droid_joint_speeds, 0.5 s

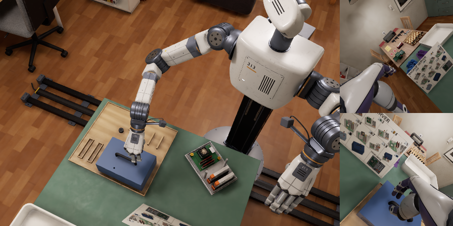R joints 26 44 -28 101 49 -65 7, 570 -257 180, -1 4 -100, 92 39 1, 22, tips 15 28 125, 24 65 125, 6 65 125, -10 41 66, -22 39 59. L joints 109 54 -66 104 82 -102 47, 522 259 603, 0 0 -100, -100 0 0, 96, tips 15 12 123, 21 -106 124, 4 -106 125, -13 -107 122, -28 -104 102. Torso joints 783. Base. Camera 954 171 1487, -42 -30 -86, -62 79 3

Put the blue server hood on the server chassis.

[0.04, -0.01, 0.03, -0.28, -0.11, 0.08, 0.03, 0.77, 0.000, 0.000, 0.000, 0.000, 0.000, 0.000, 0.000, 0.000, 0.000, 0.000, 0.000, 0.000, 0.000, 0.000, 0.000, 0.00, 0.00, 0.00, 0.00, 0.00, 0.00, 0.00, 0.00, 0.000, 0.000, 0.000, 0.000, 0.000, 0.000, 0.000, 0.000, 0.000, 0.000, 0.000, 0.000, 0.000, 0.000, 0.000, 0.000, 0.000, 0.000, 0.000]
